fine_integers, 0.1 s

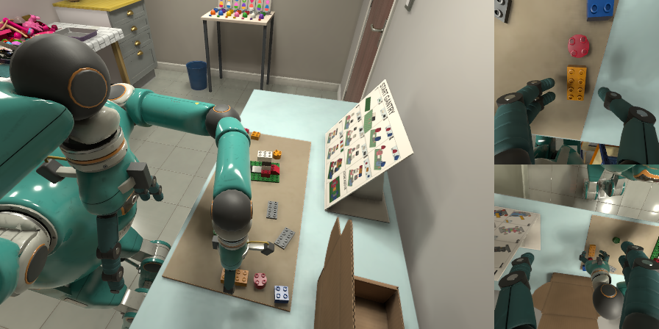R 311 -232 1117, 0 0 -100, 0 100 0, 126, tips 0 -75 146, 12 74 147, -12 74 147. L 447 -158 855, 0 3 -100, -11 -99 -3, 65, tips 0 42 146, 12 -40 147, -12 -40 146. Base. Camera 477 -449 1454, -1 74 -67, 100 4 2
31115,-23161,111716,22,31400,21,12610,0,-7489,14558,1152,7363,14674,-1151,7364,14674,44711,-15767,85492,-31086,1679,26,6488,0,4156,14570,1151,-4042,14660,-1152,-4043,14642,0,0,0

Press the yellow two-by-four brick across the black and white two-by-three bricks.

31104,-23117,111726,22,31400,13,12610,0,-7487,14559,1151,7360,14675,-1152,7360,14675,44955,-15383,85497,-31104,1317,29,6544,0,4178,14571,1151,-4119,14654,-1151,-4038,14634,89,369,-135
